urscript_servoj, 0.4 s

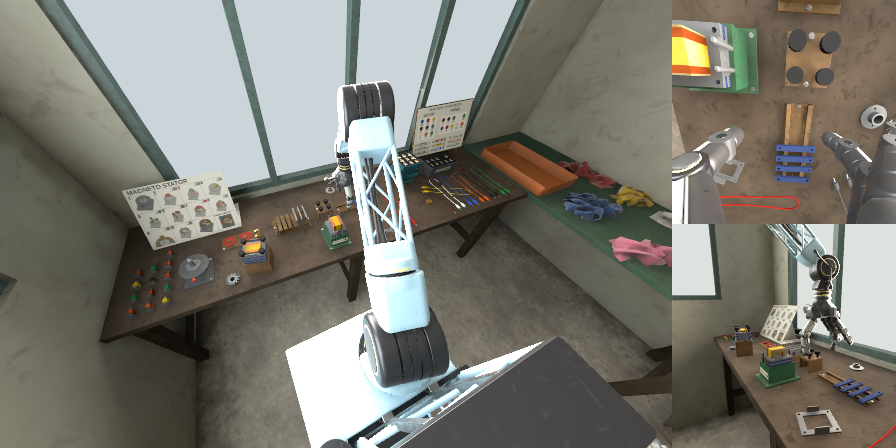R joints 14 50 -5 85 5 45 -18, 787 -227 131, -1 0 -100, 100 -5 -1, 106, tips 0 -67 176, 30 125 157, 0 63 178, -30 124 157. Torso joints 557. Camera 11 171 925, 59 -27 -76, -42 -91 0
servoj([0.2455, 0.8722, -0.0857, 1.4916, 0.0870, 0.7905, -0.3167])
rq_move(77)
set_thumb([0.000, -0.067, 0.176])
set_index([0.030, 0.125, 0.157])
set_middle([0.000, 0.063, 0.178])
set_ring([-0.030, 0.124, 0.157])
set_torso([0.557])

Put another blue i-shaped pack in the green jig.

servoj([0.3360, 1.0063, -0.0769, 1.3180, 0.0843, 0.8186, -0.3884])
rq_move(82)
set_thumb([0.000, -0.065, 0.176])
set_index([0.030, 0.125, 0.156])
set_ring([-0.030, 0.125, 0.157])
